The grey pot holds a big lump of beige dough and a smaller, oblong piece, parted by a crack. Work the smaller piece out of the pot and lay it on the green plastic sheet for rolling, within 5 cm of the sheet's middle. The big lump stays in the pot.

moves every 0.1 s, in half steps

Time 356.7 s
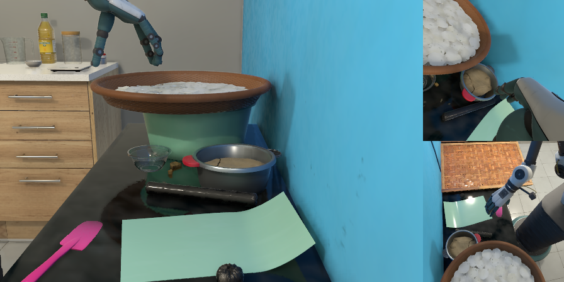C516 R457518458500600500589500545096t515488623i521606624m504606625r487607622l472604602e398423390

R497496502
Rm500498500
Ri498500500m500481499r500489501l500498501
R498498501i496500500m500456485r500458494l502476507
Ri495500500m502445462r502437467l506446496
Rm502459456r503449447l507439468
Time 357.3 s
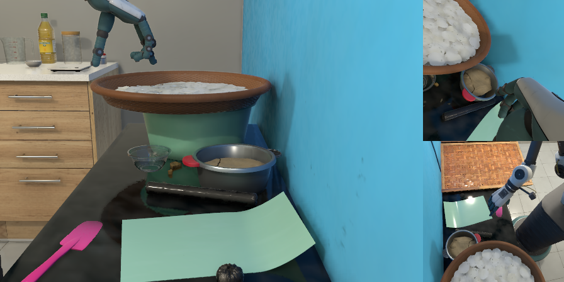C516 R457518457500600500589500545076t515488623i517605624m505553599r488550603l476563606e398423390

Ri498500500m502482469r502477457l505461455
Rl501489465
Rm500499494r500500496l500501484
Rt500501500i500499500m500500495r500501495
R500500493502496499500t500511501i500489501l501500497
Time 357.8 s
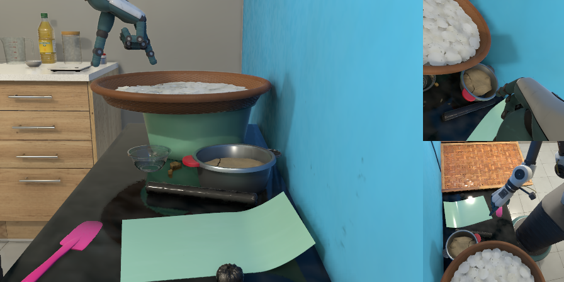C516 R457518457500600500589500545070t515489623i516604624m506543575r490540568l478539561e398423390

R507506481505490497500t500514501i500488501
R512514468511486495500t500515501i500485501r500500499
R515520461513486494500t500503501i500497501
R514522459513486491500t500511501i500487501m500500499r500500498l500501498
R512522468512486492500t500505500i500496500m501500500r500500499l500500499
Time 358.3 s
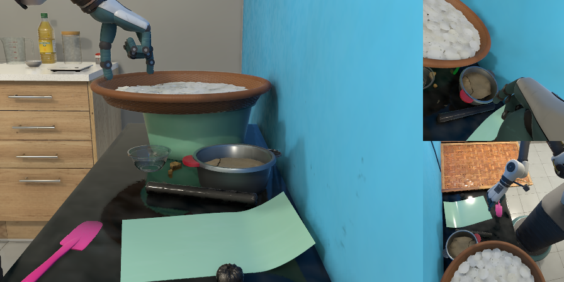C516 R461523449504599510583491554043t515506625i516585626m506544574r490540565l479539559e403447365

R510520479509488492500t501519499i501483499m500500498r500500498l500500498
R508516487506492494500t500498499i500502499m500500501r500500501l500500501
R509514492504494495500t499497499
R510516490505494497500t499493500i499508500
R513516484506494494500
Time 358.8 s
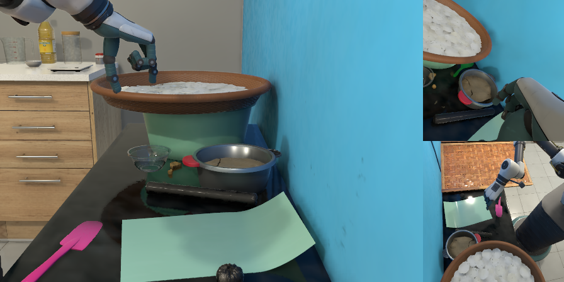C516 R464528445508598516579484559041t515509624i515585625m506544574r490540566l478539560e402473353

R513516484507494493500
R513524494507490493500e488694503
R527544504509484489500e487684528
R543560510512480485500e486664543
R548558518510482486500
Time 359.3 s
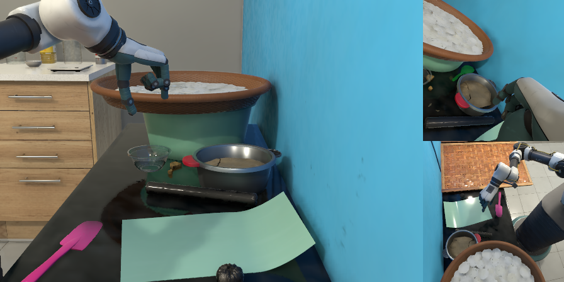C516 R471537444514596525570473566042t515508625i515586626m506544574r490540566l478539560e399517355

R543546524507486488500
R537538530503488491500
R541540535502488492500
R550546548502486492500
R560552561500484493500
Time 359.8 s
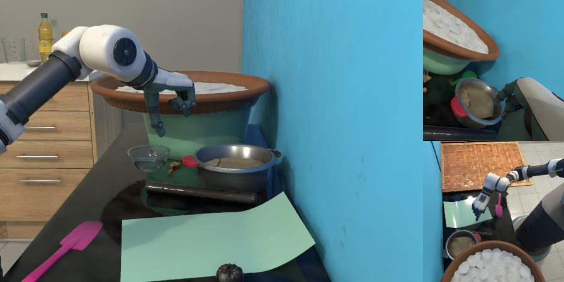C516 R483549453518594530559466573042t515508625i515586626m506544574r490540566l478539560e400546379

R564552570500482493500
R562550574497484492500
R559548573496484493500
R554544569494486494500
R547538562494488494500
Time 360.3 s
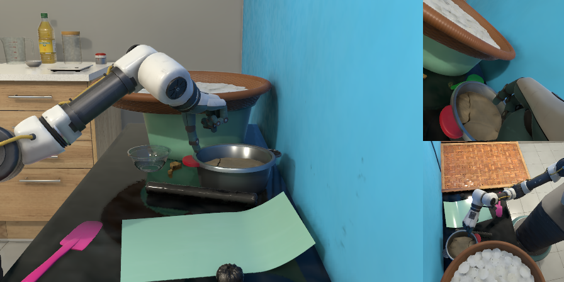C516 R497561469517594530548466581042t515508625i515586626m506544575r490540566l478539560e408553412

R538530552496490493500
R528522541497492492500
R519514528498494494500
hold
hold
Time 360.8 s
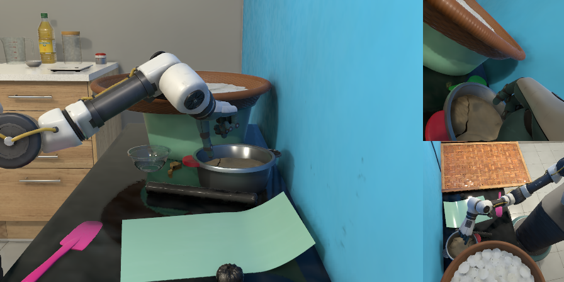C516 R504567478519594529541466584042t515508625i515586626m506544575r490540566l478539560e413550424

R497496499
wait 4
R496492501
hold
hold
hold
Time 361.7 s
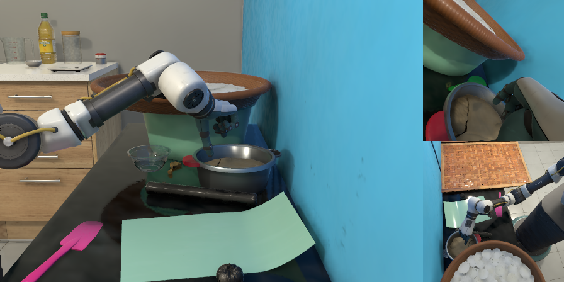C516 R504566478519594529541466584042t515508625i515586626m506544575r490540566l478539560e413550424

R496504512497496502500
R494514523495492503500
R493524536492486506500
R491532540489484505500
R488538542489482505500
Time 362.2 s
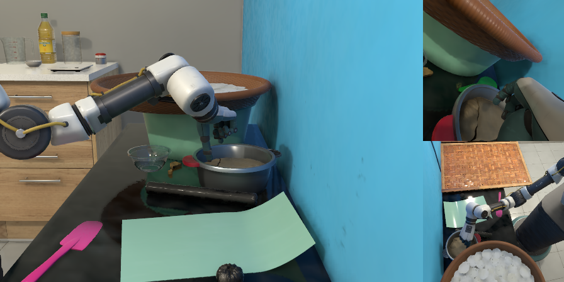C516 R503571484514596525536471589042t515508625i515586626m506544575r490540566l478539560e415547430

R486540541489482505500
R487536531490482507500
R488532525492486506500
R492530513495492503500
R494528506
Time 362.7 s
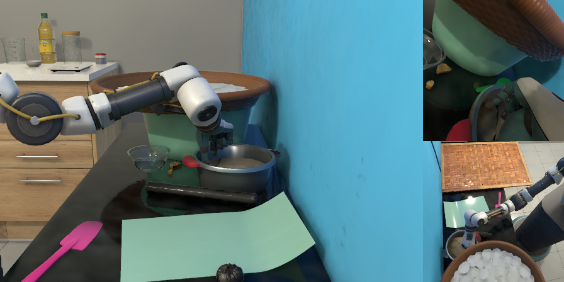C516 R500582490506598519525480595042t514507625i515586626m506544575r490540566l478539560e417543438

R496528501
R496528501t502501500
R497526502t502502500
R497526502500500500500t502504500i500496500m500500499
R496528501t502509500i500491500m500500497r500500498l501500498
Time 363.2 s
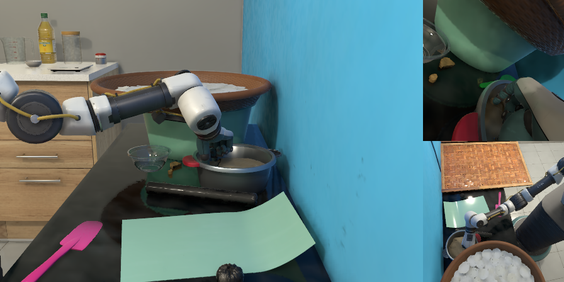C516 R501586490507598519524480595043t513507624i515586625m506544574r490540566l478539560e417542438

R494530502t502514500i501486500r500500497
R494532502t503512500i501489499m500500497l501500497
R494534502t503508500i501492499m500500497r500500497
Ri501495499m500500497r500500497l500500498
Rt502504500i500496500m500500497r500500497l500500498
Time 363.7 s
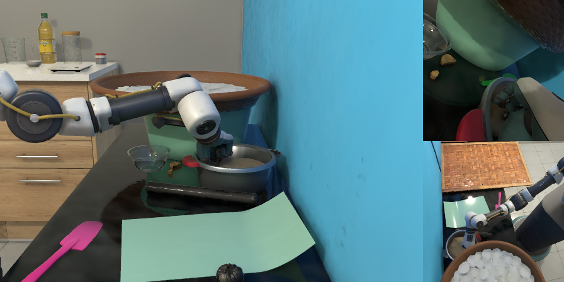C516 R501588490508598519524480595035t513513624i515581625m506544569r490540562l479539556e418542439

Rt503503501r500501498l500501498
Rt503502501i500497501m500500499l500501499
Rt503502501m500500502r500501501l500500501
Rt503506500i501492500r500500502
Rt503512500i501487499m500500501r500500501
Rt504517499i502482498m500500497r500501498l500501498
Rr500500497l501501498
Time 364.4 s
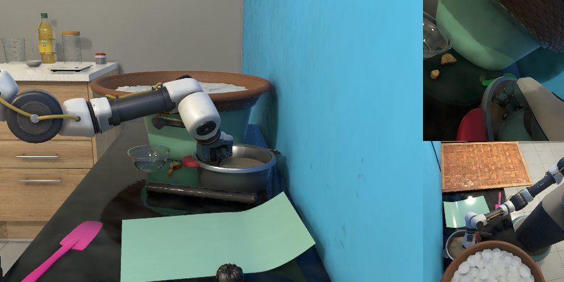C516 R501588490508598519524480595030t512516624i515578625m506544568r490541560l478540555e418542439

Rt504516498i502484498m500500497r500500497l501501498
Rt503515498i501484498m500500497r500501497l500501498
R493514500t503515498
R493510500t504515498i501484497m500501498l500501498
R494508502t504515498i502484497r499501498
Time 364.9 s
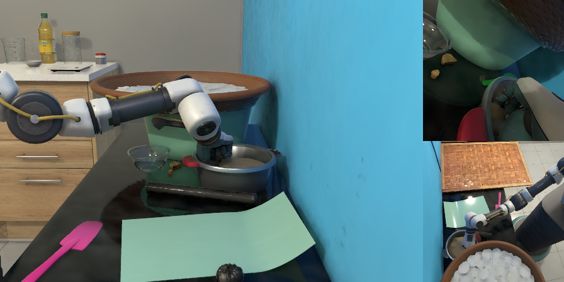C516 R501588490507598519524480595025t512520623i515574625m506544564r490542557l478542552e417542438

R494502502t504515498m500501499
R494496502t504515498
R494492502t504516498i501485497
R494484502i501485497
R494474502t504516497i502485497
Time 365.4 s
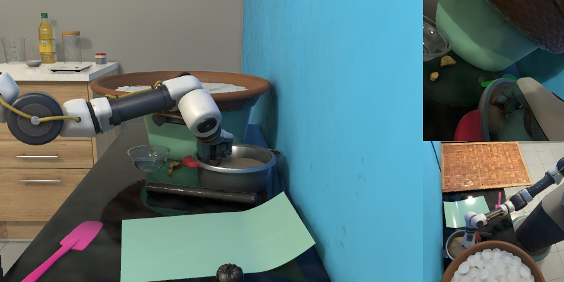C516 R501587490506598519524480595021t512522624i515570625m506545563r490543556l478542551e417543438

R494464502t504517497i502485497
R496456501i502485496
R497452499502502499500t503517496
R500452493505502497500i501486496
R504454485507502496500
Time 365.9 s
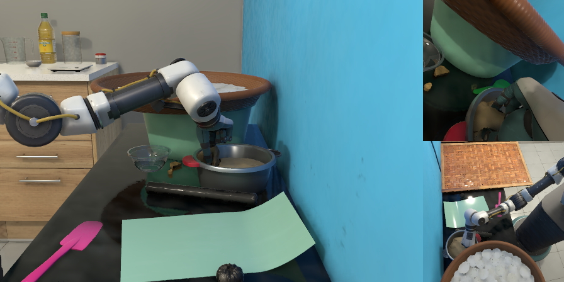C516 R501577490508598521525478594015t514526624i516566624m506545563r490543556l478542551e417543437

R510452476506502494500
R513450472506504494500t502515497i502487497
R512452468507504493500
R509458470508504494500t502515496
R510464472507502496500t502515496i502486496
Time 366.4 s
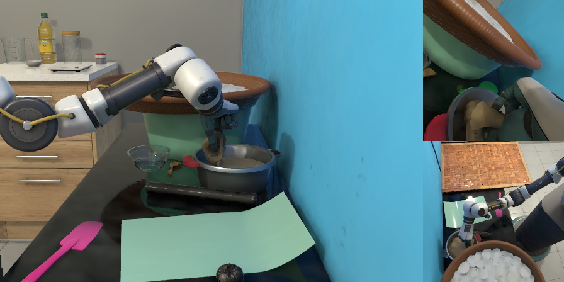C516 R504567483513596526526471592012t514528624i516565625m506545563r490543556l478542551e418544430

R507474481t502515496i502485496
R503486491501500497500
Rt502515496
hold
Rt502516496i502486496
R496494498t501514496i501487496
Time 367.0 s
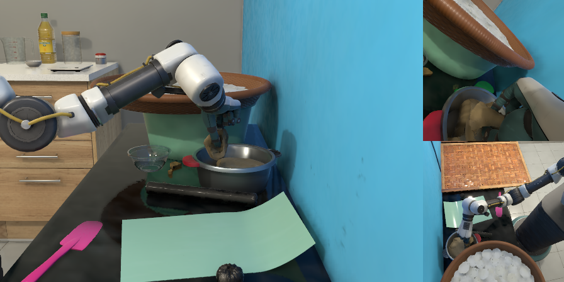C516 R505565481515595527526470592010t515529624i516563625m506545563r490543556l478542551e419543428

R494488480t502513497i501489497
R491484455499502498500t501511497
R489482427498504497500i501490497
R487482410497504495500t501510497i501490497
R488486400496502493500t501510498i501491498
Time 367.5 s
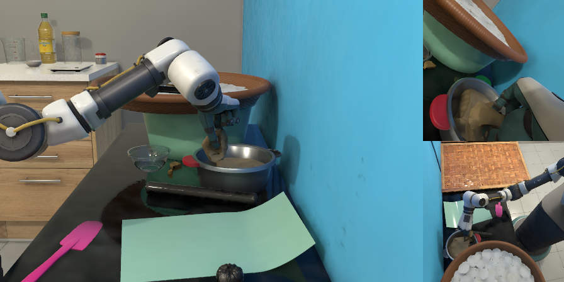C516 R504562468517595525527471592009t515530624i515563625m506545563r490543556l478542551e417545416

R487490395496502493500
R487498395497502495500
R485506396497504495500
R485516396497504495500
R486524398497502495500
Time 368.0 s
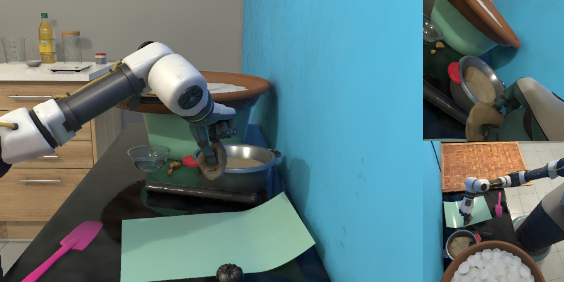C516 R502563445522595522528473592009t515530624i515563626m506545563r490543556l478542551e411543391

R487536402497502495500
R489546409496504493500
R489556423
R490562439497502495500
R492562460497502495500
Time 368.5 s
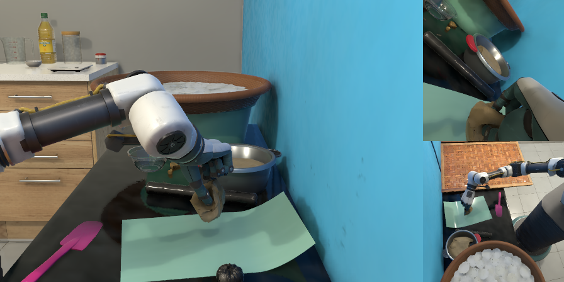C516 R499576421527594518529474592009t515530624i515563626m506545563r490543556l478542551e404538374

R494554477497502495500
R494542492
R496528498
R496514501
hold
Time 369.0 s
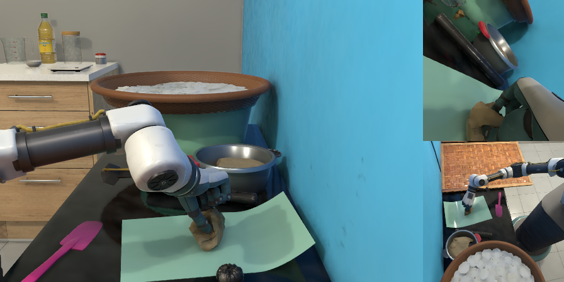C516 R499586418530594517529474592008t514531624i515563626m506545563r490543556l478542551e402541375

hold
hold
R498498501t502502499i501498499m500500502r500499502l500499501
Rt501489500i500511500m500500504r500498506l501499503
R498496501t501480500i500519500m500498508l501498507
Rt501480500i500519500m500499509r500499508l501498506
